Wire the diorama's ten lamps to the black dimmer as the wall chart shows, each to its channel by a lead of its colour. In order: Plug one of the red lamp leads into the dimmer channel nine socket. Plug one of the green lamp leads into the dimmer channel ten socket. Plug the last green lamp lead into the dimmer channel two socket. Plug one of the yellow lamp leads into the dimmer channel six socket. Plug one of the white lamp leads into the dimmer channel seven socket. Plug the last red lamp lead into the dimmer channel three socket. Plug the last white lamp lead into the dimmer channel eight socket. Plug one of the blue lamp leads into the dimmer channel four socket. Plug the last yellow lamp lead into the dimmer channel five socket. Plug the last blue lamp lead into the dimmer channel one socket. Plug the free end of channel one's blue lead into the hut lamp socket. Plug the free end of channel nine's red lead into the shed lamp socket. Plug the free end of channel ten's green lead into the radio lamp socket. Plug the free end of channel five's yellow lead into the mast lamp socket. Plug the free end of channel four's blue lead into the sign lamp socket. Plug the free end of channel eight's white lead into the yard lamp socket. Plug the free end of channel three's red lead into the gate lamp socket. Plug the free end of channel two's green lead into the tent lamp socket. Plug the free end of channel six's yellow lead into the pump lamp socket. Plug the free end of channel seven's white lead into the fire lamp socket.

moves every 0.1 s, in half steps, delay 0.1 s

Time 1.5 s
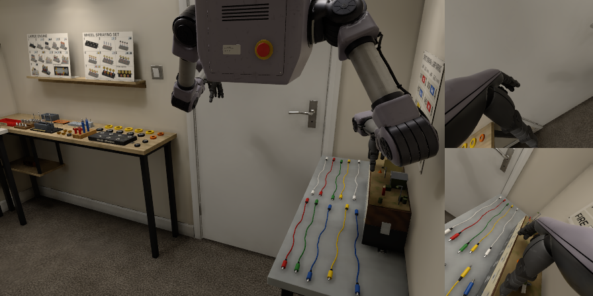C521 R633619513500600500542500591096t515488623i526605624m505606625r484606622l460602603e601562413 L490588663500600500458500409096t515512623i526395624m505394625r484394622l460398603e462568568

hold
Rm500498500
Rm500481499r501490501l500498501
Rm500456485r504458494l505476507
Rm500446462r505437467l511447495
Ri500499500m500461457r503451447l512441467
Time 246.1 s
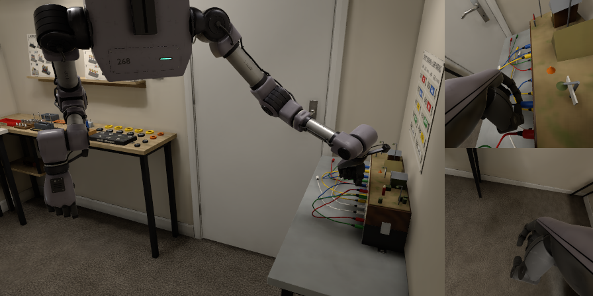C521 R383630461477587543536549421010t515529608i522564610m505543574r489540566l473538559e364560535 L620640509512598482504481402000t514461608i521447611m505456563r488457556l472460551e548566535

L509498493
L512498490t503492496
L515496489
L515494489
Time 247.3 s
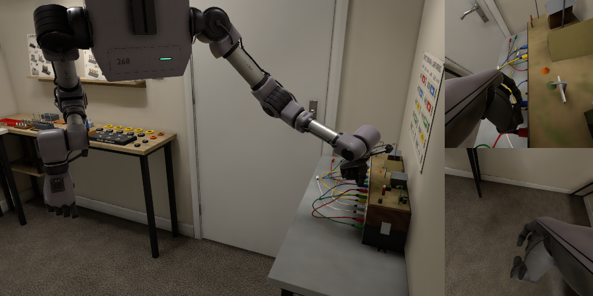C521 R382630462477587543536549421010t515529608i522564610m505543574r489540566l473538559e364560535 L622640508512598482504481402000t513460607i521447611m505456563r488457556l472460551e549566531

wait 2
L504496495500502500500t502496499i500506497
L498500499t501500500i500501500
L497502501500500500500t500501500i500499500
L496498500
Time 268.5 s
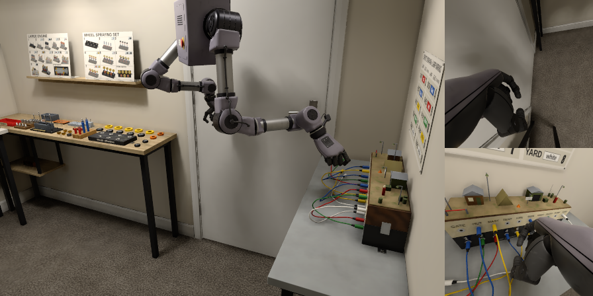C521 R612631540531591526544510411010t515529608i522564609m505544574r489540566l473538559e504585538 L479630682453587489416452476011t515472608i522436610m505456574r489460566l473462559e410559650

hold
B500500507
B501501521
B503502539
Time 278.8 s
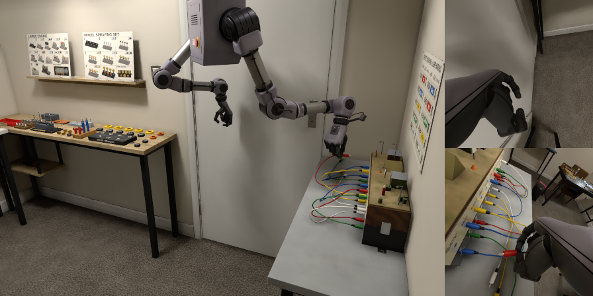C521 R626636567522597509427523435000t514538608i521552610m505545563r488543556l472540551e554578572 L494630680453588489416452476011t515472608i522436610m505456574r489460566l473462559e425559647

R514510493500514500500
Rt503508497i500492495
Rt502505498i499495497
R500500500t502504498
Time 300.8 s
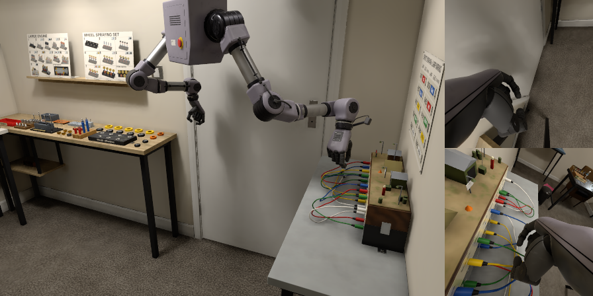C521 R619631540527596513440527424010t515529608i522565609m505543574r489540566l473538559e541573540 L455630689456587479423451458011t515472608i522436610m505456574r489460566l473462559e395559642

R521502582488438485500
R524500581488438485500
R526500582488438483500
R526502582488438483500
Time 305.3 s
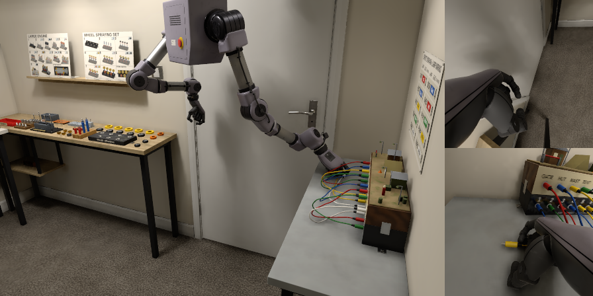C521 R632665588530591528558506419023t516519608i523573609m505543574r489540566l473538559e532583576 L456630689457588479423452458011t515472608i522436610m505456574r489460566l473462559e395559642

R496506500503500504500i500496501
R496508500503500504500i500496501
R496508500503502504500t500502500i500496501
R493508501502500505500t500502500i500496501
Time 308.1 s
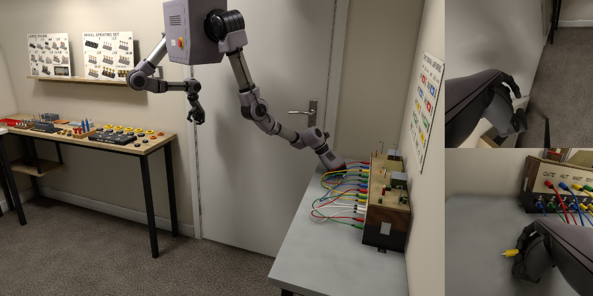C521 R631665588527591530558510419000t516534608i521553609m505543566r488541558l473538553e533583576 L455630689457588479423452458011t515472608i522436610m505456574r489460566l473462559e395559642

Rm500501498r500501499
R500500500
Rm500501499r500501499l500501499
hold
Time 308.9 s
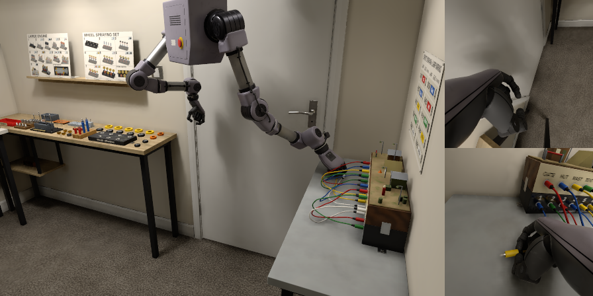C521 R631665588527591530558510419000t515534608i521553609m505545563r488543556l472540551e533583576 L455630689457588479423452458011t515472608i522436610m505456574r489460566l473462559e395559642

Ri500501500r500499500
R496506498t500499500
Rt500499500i500501500
Rt499498500i500502500
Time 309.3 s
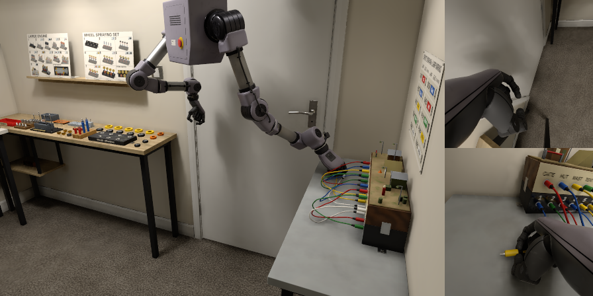C521 R631665588528591530558510419001t516533607i522554609m505545563r488542556l472540551e533583575 L456630689457588479423452458011t515472608i522436610m505456574r489460566l473462559e395559642

Rt499496501i500504501
Rt499496501i500505501
Rt499495501i500505501
hold
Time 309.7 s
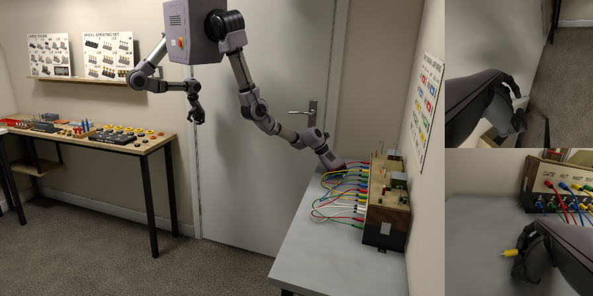C521 R631665588528591530558510419005t515531607i522556608m505545563r488542556l472540551e533583575 L455630689457588479423452458011t515472608i522436610m505456574r489460566l473462559e395559642

Ri500504502
R496502498t500499502i500505502m500499511r500498510l501498509
R496504496t500499501i500503501
R496504496t501503500i500498500m500500507r500499507l500499505
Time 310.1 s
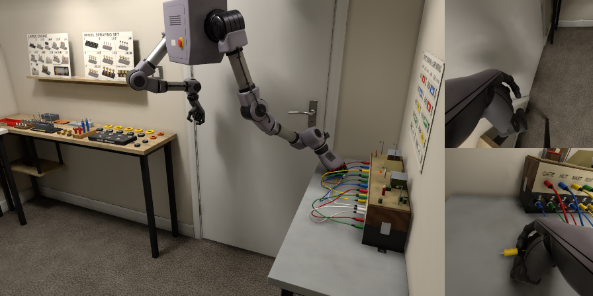C521 R631665588528591530558510419008t516529608i522560609m505543569r489540562l473538556e532583575 L455630689457588479423452458011t515472608i522436610m505456574r489460566l473462559e395559642

R496506496t500507498i499493498m500500498r500501498l500501498
Rt500509498i499491497r500500497l500500497
R496504498m500500497r500500497l500500498
Rt500502500i500498500m500500497r500500497l500500498
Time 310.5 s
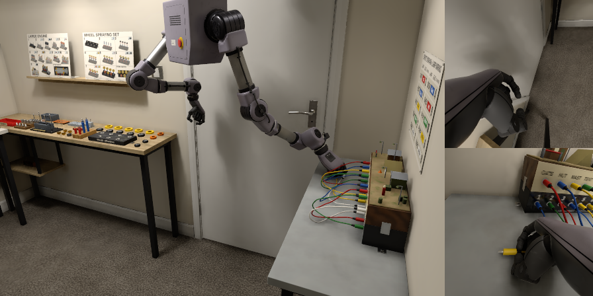C521 R631666587527591530558510419000t516535606i521553606m505543570r489540562l473538556e532584575 L455630689457588479423452458011t515472608i522436610m505456574r489460566l473462559e395559642

Rt499497502i500503503m500500497l500500498
Rm500500499r500501499l500501499
Rt499498502i500502502m500500502r500500502l500500501
hold
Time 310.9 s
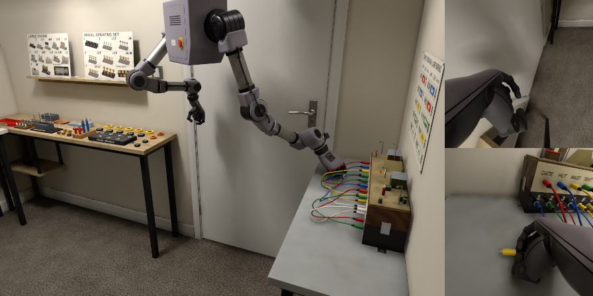C521 R631665587527591530558510419000t516534607i521553608m505544568r489541560l473539555e532584575 L456630689457588479423452458011t515472608i522436610m505456574r489460566l473462559e395559642

Rt500502500i500498500m500500503r500500503l500499502
R497506501t500505499i500495498m500500501r500501500l500500501
Rt500508498i499493497m500500497r500501498l500501498
Rm500500497l500500498
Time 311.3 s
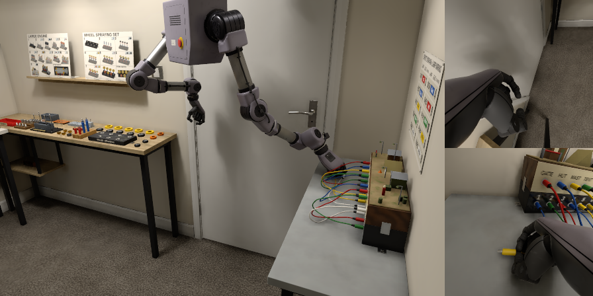C521 R631665587528591530558510419000t516535606i521552608m505543570r489541562l473538556e532584575 L456630689457588479423452458011t515472608i522436610m505456574r489460566l473462559e395559642

R498506499t501508498i500494497m500500497r500500497l500500498
Ri500493497m500500497l500501498
Rm500500497r500501497l500501498
hold
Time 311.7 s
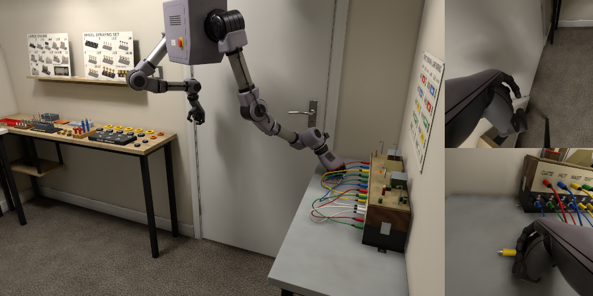C521 R631665587527591530558510419000t516536606i521551608m505544565r488542558l473539553e532584575 L455630689457588479423452458011t515472608i522436610m505456574r489460566l473462559e395559642

Rt500504500i500497499m500501498r500501498l500501499
Rt500503500i500498499m500501501r500500501
Rm500500502r500499502l500500501
R498506499
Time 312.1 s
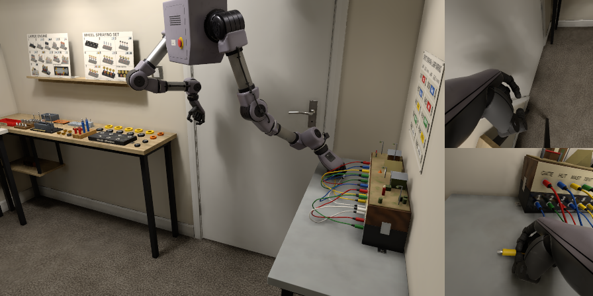C521 R631665587528591530558510419000t516536607i521551608m505544565r488542558l472540552e532584575 L455630689457588479423452458011t515472608i522436610m505456574r489460566l473462559e395559642

Rm500500502r500499502l500499502
R487496498500504500500
R469482495500512500500
R434470494502522501500i500497499m500500501
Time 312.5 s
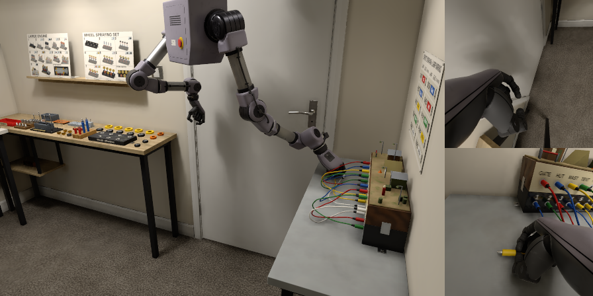C521 R629665587528591530556510418000t515536607i521551608m505544567r488541560l473539554e531584574 L455630689457588479423452458011t515472608i522436610m505456574r489460566l473462559e395559642

R397464491502534501500t501504499
R373466481500542500500
R366464473500544500500
R369462463500544500500i500496498
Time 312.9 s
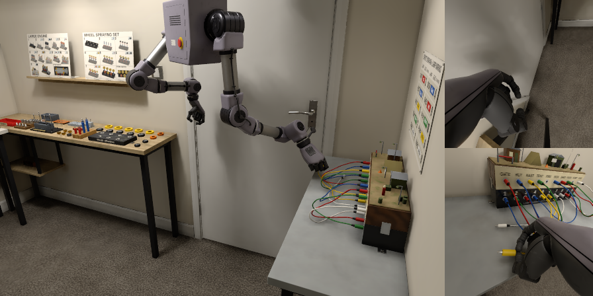C521 R607657583534591522533510406000t515536608i521551609m505544568r488541560l473539554e511587571 L455630689457587479423452458011t515472608i522436610m505456574r489460566l473462559e395559642

R372462456500542500500l500500501
R392468457498534499500r500500501
R419476466498526499500
R454486481500516500500
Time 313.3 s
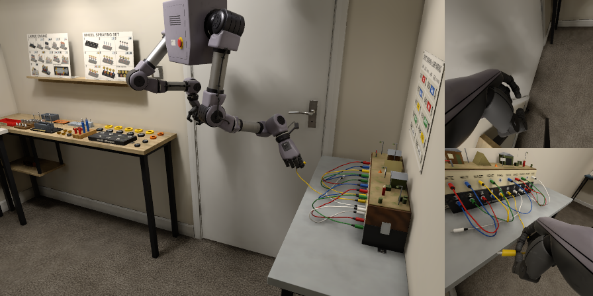C521 R582650574539591512507510401000t515536608i521551609m505544568r489541561l473539555e488585568 L455630689456587479423451458011t515472608i522436610m505456574r489460566l473462559e395559642

R481494493
R496498498
Rr500500499l500500499
Rm500500498r500501498l500500498
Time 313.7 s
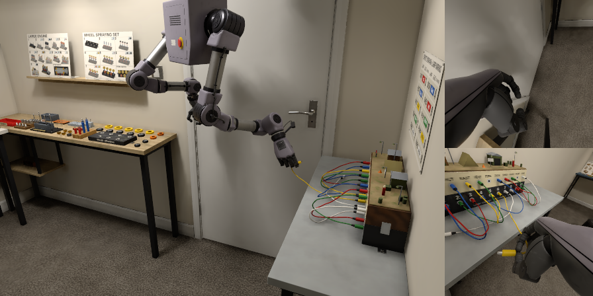C521 R578648572540591510502510401000t515536608i521551609m505544568r489541561l473539555e483584567 L455630689457587479423452458011t515472608i522436610m505456574r489460566l473462559e395559642

hold
Rm500500498r500501498 B501499494
Rm500500498l500501499 B504495479
B508490461
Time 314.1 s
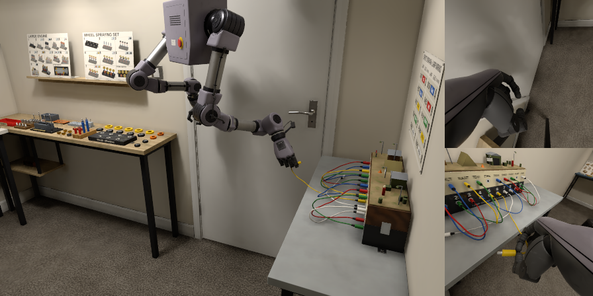C521 R577648570540591509499510401000t515536608i521551609m505544565r488542558l472539553e483584566 L458630689456587480422452460011t515472608i522436610m505456574r489460566l473462559e397559643

B511487448
B512486445
B511487449
B507491464
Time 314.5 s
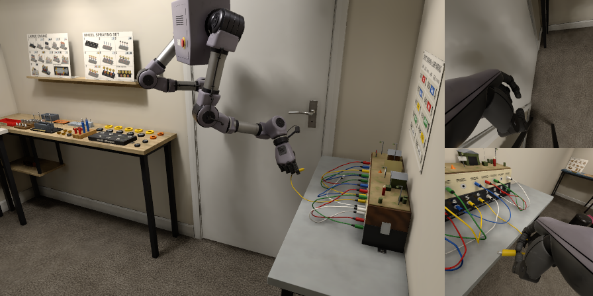C521 R576648550541591503484511402000t515536608i521551609m505544565r488542558l472540553e482584562 L477630687453587487417452473011t515472608i522436610m505456574r489460566l473462559e409559652

B503496483
hold
hold
hold
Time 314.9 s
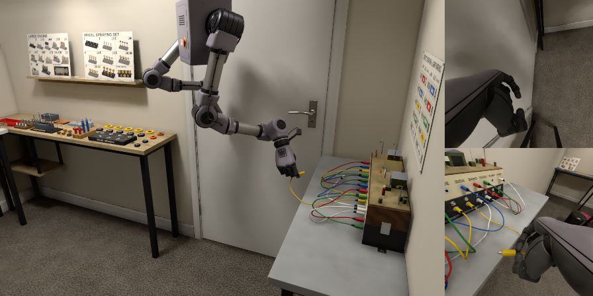C521 R575648547541591502481510402000t515536608i521551609m505544565r488542558l472540553e481584561 L480630686453587488416452475011t515472608i522436610m505456574r489460566l473462559e411559653

hold
hold
R505492474501506502500
R511484443504514507500
R519474410508522510500r500500499
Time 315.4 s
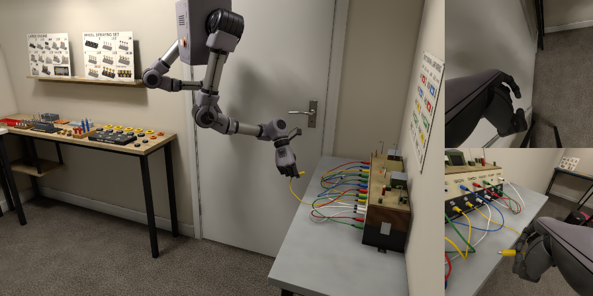C521 R575647543540592501478511403000t515536608i521551609m505544565r488542558l472540553e484584556 L479630687453587488416452475011t515472608i522436610m505456574r489460566l473462559e411559653

R524470391511526513500
R526466377511528515500
R527466373510530517500m500500501r500500501
R527466373510532517500m500500502r500499502l500499501
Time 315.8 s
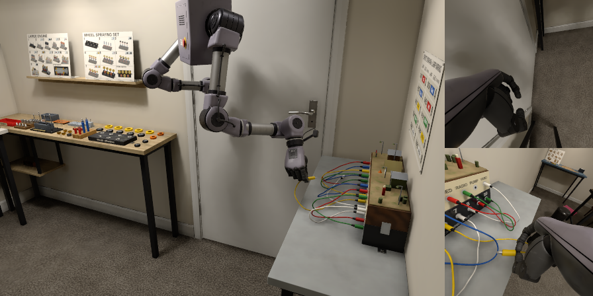C521 R579642523533594501461515409000t515536608i521551609m505544565r488542557l472540553e493582535 L480630686453588488416452475011t515472608i522436610m505456574r489460566l473462559e411559653

R529466373510532517500
R533474381510536517500m500500502r500499502l500499502
R538486394509538513500
R536502433506536508500
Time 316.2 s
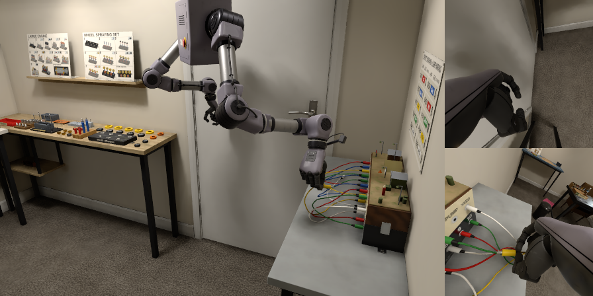C521 R585636496522598502438515423000t515536608i521551609m505544567r488541559l473539554e511568509 L479630686453588488416452475011t515472608i522436610m505456574r489460566l473462559e411559653

R529514468503530503500t501505498i500496498m500500501
R516514494500516500500
Rt501506498i500495497m500500499r500501499l500500499
Rt501507497i499494496m500500498
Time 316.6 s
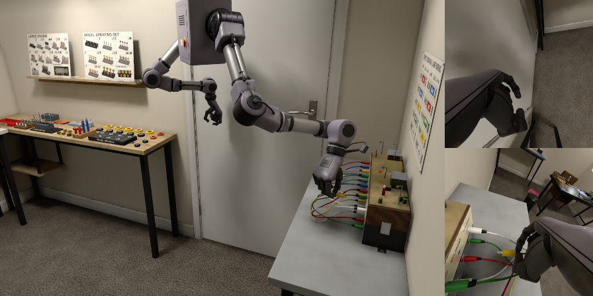C521 R591637486519598501423515439000t515536608i521551609m505544568r488541560l473539555e522566509 L480630686453588488416452475011t515472608i522436610m505456574r489460566l473462559e411559653

R500500500t501505498i500495497m500500497r500501498l500501498
Rt501504498i500496498r500501498
hold
Rr500500499
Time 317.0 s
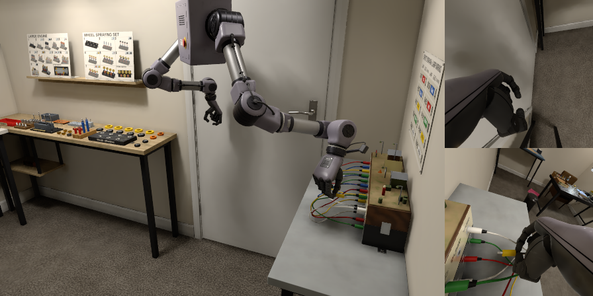C521 R591637486519598500423515438000t515537608i521551609m505544565r488543558l472540553e522567510 L480630686453588488416452475011t515472608i522436610m505456574r489460566l473462559e411559653

hold
hold
R521508489497504495500
R542514480494506490500
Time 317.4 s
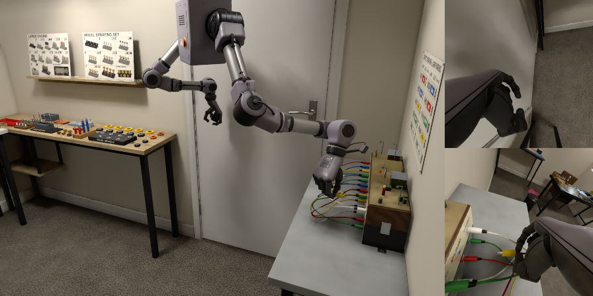C521 R593638485520598499422516439000t515537608i521551609m505544565r488542557l472540553e524567511 L479630686453587488416452475011t515472608i522436610m505456574r489460566l473462559e411559653

R549514478494504490500
R542512480r500500501
R533506484m500500501
R527502491500500500500r500499502l500499501
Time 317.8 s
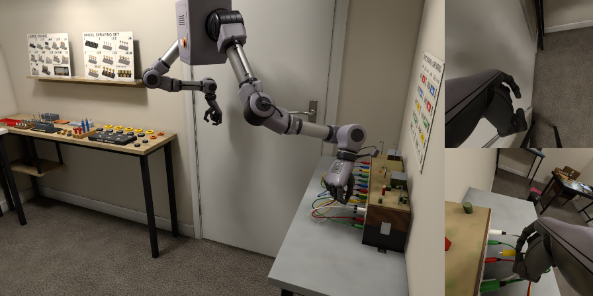C521 R602640481524597497422518440000t515537608i521551609m505544565r488542558l472540553e533569517 L480630686453588488416452475011t515472608i522436610m505456574r489460566l473462559e411559653

R517500492m500500502
R512500495m500500501
R510500494m500500499r500500499l500501500
R511498497l500501499
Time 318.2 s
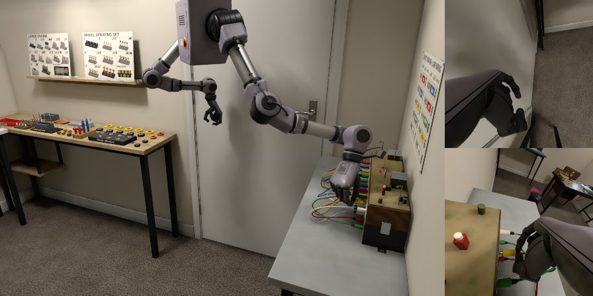C521 R605641480524597497422517440000t515537608i521551609m505544566r488541559l473539553e537568519 L479630686453587488416452475011t515472608i522436610m505456574r489460566l473462559e411559653

R511496497r500501499
R512496495t502505498i500495497m500501499r500501499l500500499
R511496497t502506498i500493497m500501498r500501498l500500499
Ri499493496
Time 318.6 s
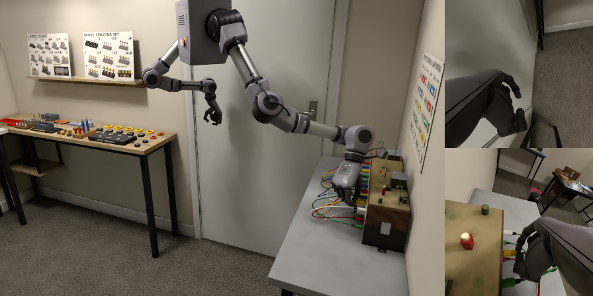C521 R606641479524597497422517440000t514537608i521552610m505545565r488542558l472540552e539568520 L479630686453587488416452475011t515472608i522436610m505456574r489460566l473462559e411559653

Rt502506497i499492495
Rt503507496i499491494
Rt503508496
R511498497i499490493
R516498496l500501499
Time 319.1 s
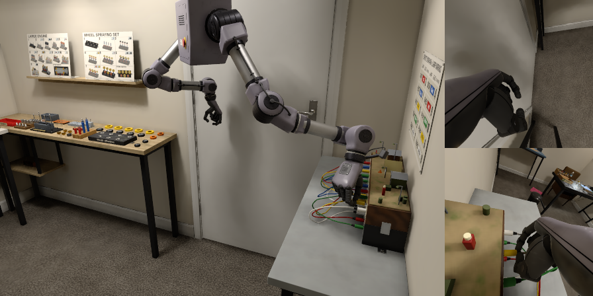C521 R606640479524597497422517440000t514538608i521552610m505545563r488543556l472540552e539568520 L479630686453587488416452475011t515472608i522436610m505456574r489460566l473462559e411559653

R517496496
R519492497
R520492495
R520492495
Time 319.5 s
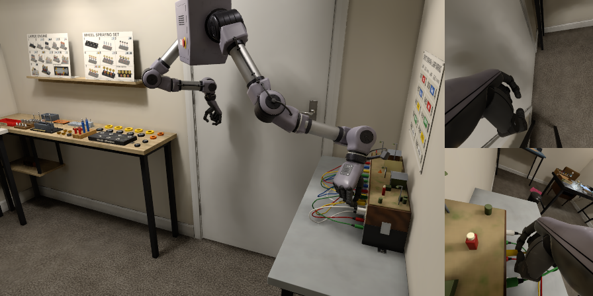C521 R607641479523597497421517441000t513539607i521553610m505545563r488543556l472540551e541567521 L479630687453587488416451475011t515472608i522436610m505456574r489460566l473462559e411559653

R522490495
hold
R517490498
hold
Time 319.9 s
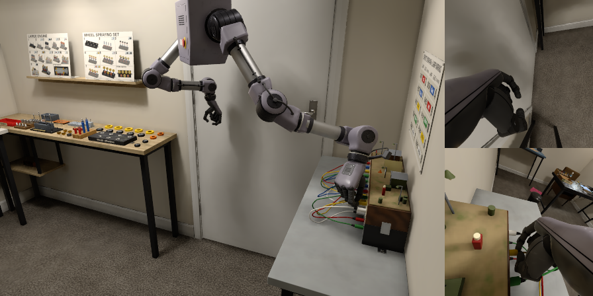C521 R608641479523597497421517441000t513539607i521553610m505545563r488543556l472540551e543567522 L479630687453587488416451475011t515472608i522436610m505456574r489460566l473462559e411559653

R516490496
R516490496
hold
hold
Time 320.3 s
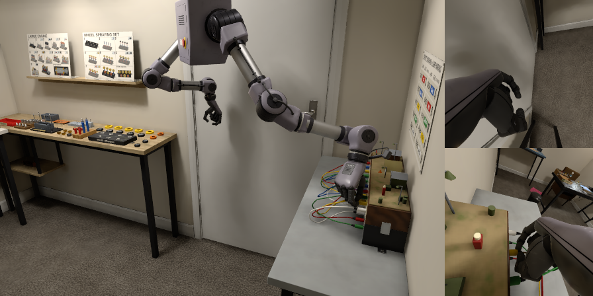C521 R608640479523597497421517441000t513539607i521553611m505545563r488543556l472540551e543567521 L479630687453587488416451475011t515472608i522436610m505456574r489460566l473462559e411559653

R506496500500500500500t502503499i499494497
R496496501t500500501i500499500
R486480505t500499500i500501500
R475460510500496500500
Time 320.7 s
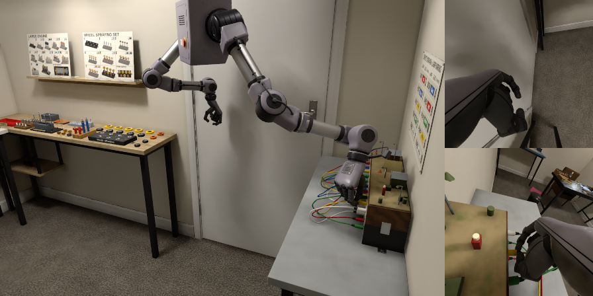C521 R607639479523597497421517441000t513538608i521553611m505545563r488543556l472540551e542567521 L480630686453588488416452475011t515472608i522436610m505456574r489460566l473462559e411559653

R456446519500486500500t500499499i500502499m500500501
R437440527502478501500t501495500i500506499m500499505r500498504l500498504
R437448529501478502500t502491501i501508500m500500506r500499505l500499504
R453462523501482502500t502488502i501510500m500500506r500499505l500499504
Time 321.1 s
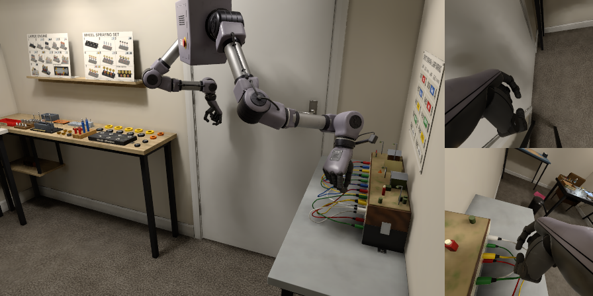C521 R596627484524597499429516431003t514534608i522559610m505544568r488541559l473539554e522561503 L479630686453587488416451475011t515472608i522436610m505456574r489460566l473462559e411559653

R476482514t502488501i501510500m500500505r500499505l500499504
R491494504504496501500t501490501i501511500m500499504r500499505l500499504
Rt500489502i501511500m500499503l500499503
R500500500t500489505i501510503
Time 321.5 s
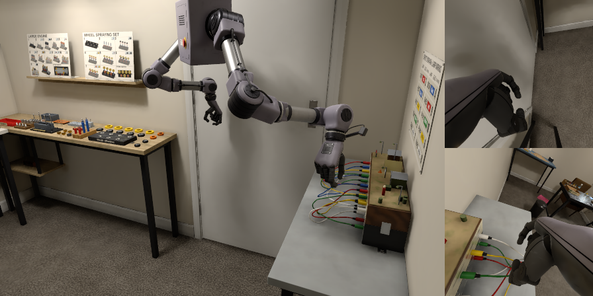C521 R593624486523597501433517428021t515521609i523571610m505544573r489540565l473538558e518557498 L480630686453588488416452475011t515472608i522436610m505456574r489460566l473462559e411559653

Rt500489508i501510507
Rt500489512i500507510
Rt500490510i501510512
Rt500489506i501511508
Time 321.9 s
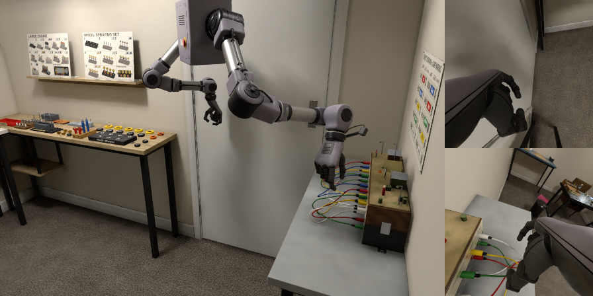C521 R593624486523597502433517428045t515504623i524586622m505543574r489540566l473538559e518556498 L480630686453588488416452475011t515472608i522436610m505456574r489460566l473462559e411559653

Rt500490502i501511504 B499502506
Rt500491500i501510500 B495505521
Rt500491498i501509499 B491509539
Ri501507499 B487512551
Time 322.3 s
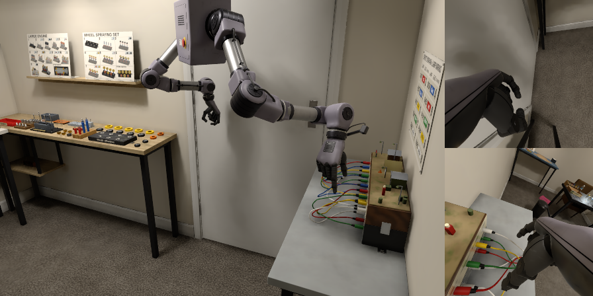C521 R596624491523597502436517425063t515493624i525599626m505543574r489540566l473538559e520556500 L475630687454588486417452472011t515472608i522436610m505456574r489460566l473462559e409559652

Rt500496499 B486514556
B488512550
B492508535
B497504515
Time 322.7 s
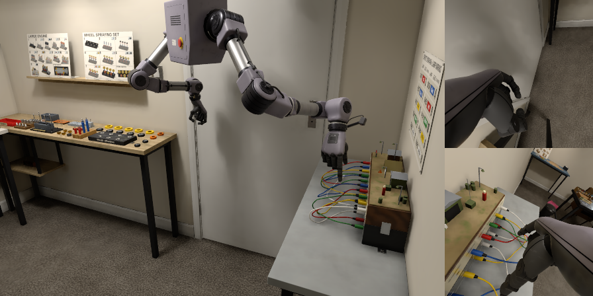C521 R607625515522597506448517416071t515488623i526605625m505543574r489540566l473538559e532557512 L456630689457588479423452459011t515472608i522436610m505456574r489460566l473462559e395559642

hold
hold
hold
hold
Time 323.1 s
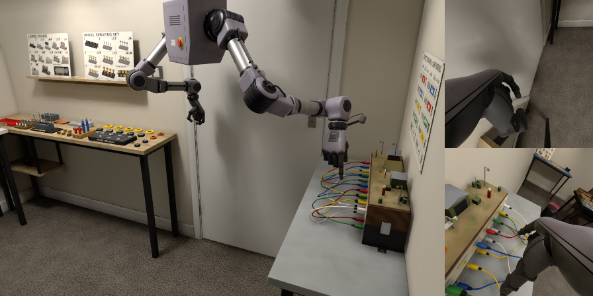C521 R607624516522597506449517416071t515488623i526605625m505543574r489540566l473538559e532556513 L456630689457588479423452459011t515472608i522436610m505456574r489460566l473462559e395559642

hold
R509500527500490500500
R518500558500478500500
R527500594501464503500
R533498614501454503500
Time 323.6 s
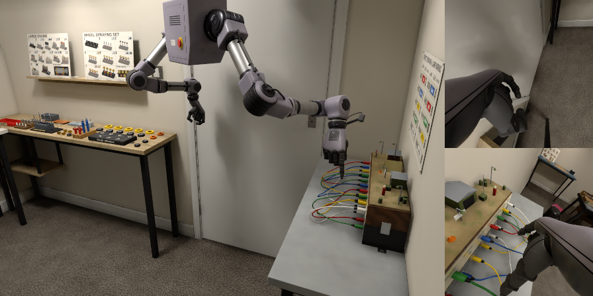C521 R609624522522597508455517412071t515488623i526605625m505543574r489540566l473538559e532561517 L456630689456587479423452459011t515472608i522436610m505456574r489460566l473462559e395559642

R538498626500450500500
R540500631500450500500
R539500633501450503500
R539502633501448503500
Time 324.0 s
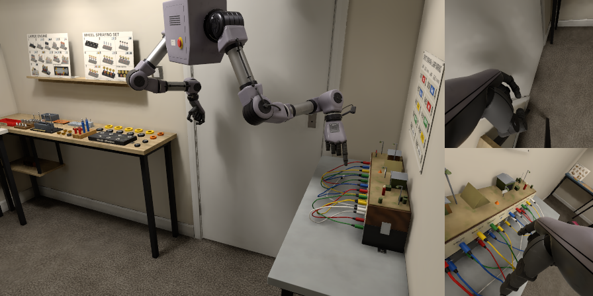C521 R617624551514598516493518402071t515488623i526605625m505543574r489540566l473538559e534579548 L455630689456587479423452459011t515472608i522436610m505456574r489460566l473462559e395559642

R539512629500448500500
R533532617500452500500
R515570577502466501500
R500602536502480501500
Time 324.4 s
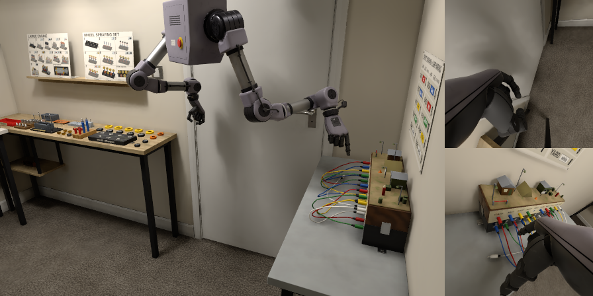C521 R624627575507598520525518405071t515488623i526605625m505543574r489540566l473538559e535582566 L456630689456588479423452459011t515472608i522436610m505456574r489460566l473462559e395559642

R489600504501490498500
R490574493
R492540489
R496512494
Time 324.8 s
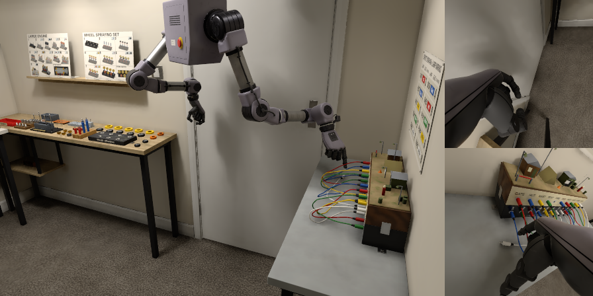C521 R623646580504598521535518408071t515488623i526605625m505543574r489540566l473538559e533583572 L455630689456587479423452459011t515472608i522436610m505456574r489460566l473462559e395559642

hold
hold
hold
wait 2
R506528501
